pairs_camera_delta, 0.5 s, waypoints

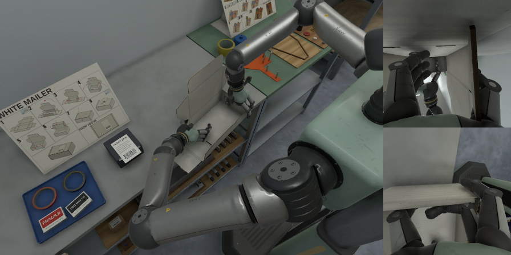R 226 -93 1160, 24 52 82, 77 40 -49, 24, tips 0 -64 143, 23 35 147, 0 -22 97, -23 58 146. L 31 -12 1114, 46 -37 81, -82 -54 21, 70, tips 0 45 145, 23 -42 147, 0 -43 147, -23 -43 146. Base. Camera 961, -2 -56 -83

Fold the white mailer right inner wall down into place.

R: position x=+9 y=-1 z=+12 rotation rx=+0.0 ry=+2.7 rz=+1.2 grip=-23 thumb thumb_x=+0 thumb_y=+15 thumb_z=+6 index index_x=+0 index_y=+0 index_z=+0 middle middle_x=+0 middle_y=-2 middle_z=-3 ring ring_x=+0 ring_y=+0 ring_z=+0 | L: position x=-2 y=+19 z=+15 rotation rx=-0.8 ry=-2.1 rz=+1.7 grip=-2 thumb thumb_x=+0 thumb_y=-2 thumb_z=-1 index index_x=+0 index_y=-3 index_z=+0 middle middle_x=+0 middle_y=+0 middle_z=+0 ring ring_x=+0 ring_y=+0 ring_z=+0 | base forward=+0 left=+0 turn_left=+0.0
